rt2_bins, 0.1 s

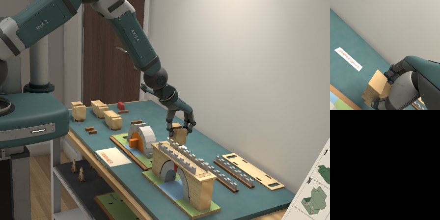R 48 612 123, 0 0 -100, 1 100 0, 35, tips 15 19 125, 21 70 125, 4 69 125. Base. Camera 1246 -203 732, -79 50 -35, 51 86 7

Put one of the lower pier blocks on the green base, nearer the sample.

0 128 121 127 129 127 129 201 128 128 128 128 128 128 128 128 128 128 128 128
